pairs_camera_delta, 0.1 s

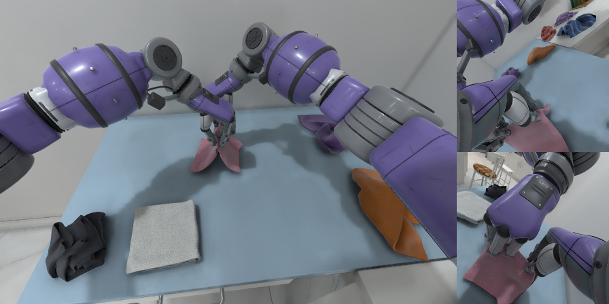R -28 -88 552, 0 69 72, -100 4 -4, 1, tips 16 37 125, 21 52 126, 5 53 126, -13 47 122. L -24 -27 492, 0 70 72, -100 3 -3, 2, tips 15 -35 125, 20 -52 126, 5 -53 126, -12 -48 122. Base. Head -6 46. Camera 1271, 0 -70 -72

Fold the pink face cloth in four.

R: position x=+3 y=-16 z=-22 rotation rx=-0.5 ry=+0.7 rz=+0.0 grip=-1 thumb thumb_x=+4 thumb_y=+36 thumb_z=-18 index index_x=-2 index_y=-22 index_z=-10 middle middle_x=+0 middle_y=-10 middle_z=-6 ring ring_x=+0 ring_y=+0 ring_z=+0 | L: position x=+3 y=-18 z=-22 rotation rx=-0.1 ry=+0.0 rz=+0.0 grip=-2 thumb thumb_x=+5 thumb_y=-34 thumb_z=-17 index index_x=+0 index_y=+19 index_z=-10 middle middle_x=+0 middle_y=+12 middle_z=-6 ring ring_x=+0 ring_y=+1 ring_z=-1 | base forward=+0 left=+0 turn_left=+0.0 | head pan=-0.1 tilt=+0.0
